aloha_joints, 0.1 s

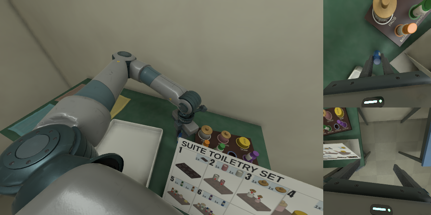R joints 20 129 -9 121 129 -84 18, 341 -497 373, 0 0 -100, 0 -100 0, 128. L joints 87 36 -101 133 -100 82 -108, 424 133 59, 0 0 -100, -43 -90 0, 29. Torso joints 676. Base. Head 34 46. Camera 120 44 602, 57 39 -72, 57 -82 0
[1.525, 0.637, -1.759, 2.320, -1.744, 1.439, -1.891, 0.23, 0.348, 2.248, -0.161, 2.104, 2.245, -1.459, 0.316, 1.00, 0.676, 0.000, 0.000, 0.000, 0.601, 0.800]

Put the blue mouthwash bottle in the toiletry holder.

[1.536, 0.637, -1.751, 2.323, -1.728, 1.445, -1.891, 0.19, 0.347, 2.248, -0.161, 2.103, 2.245, -1.459, 0.316, 1.00, 0.675, 0.000, 0.000, -0.001, 0.598, 0.800]
